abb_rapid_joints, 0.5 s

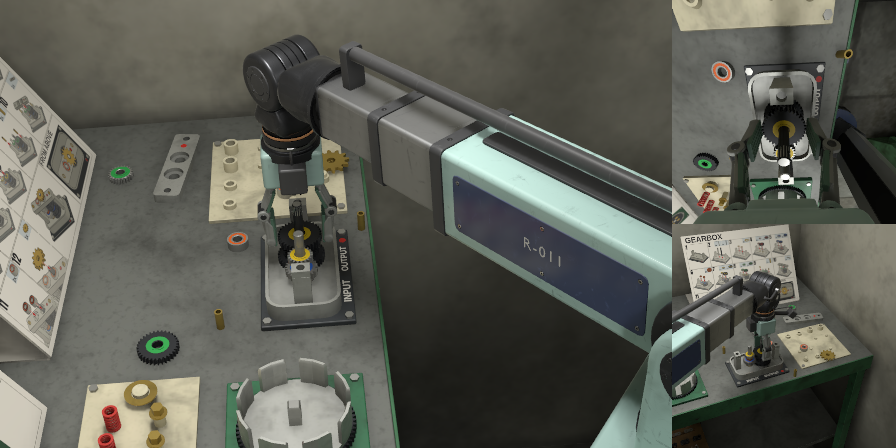R joints 17 85 78 77 0 -86 36, 634 -179 69, 0 0 -100, -79 -61 0, 57. Torso joints 715. Base. Camera -43 654 934, 47 -63 -62, -83 -56 -5
MoveAbsJ [17.1,85.4,77.8,76.7,0.0,-85.7,35.5], vmax, fine, tool0;
g_MoveTo 56.7;
Set_torso [715.0];
Set_base [0.0,0.0,0.0];

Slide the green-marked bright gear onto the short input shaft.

MoveAbsJ [16.9,87.2,80.6,79.5,0.0,-87.5,35.7], vmax, fine, tool0;
g_MoveTo 58.9;
Set_base [0.1,-0.1,0.0];
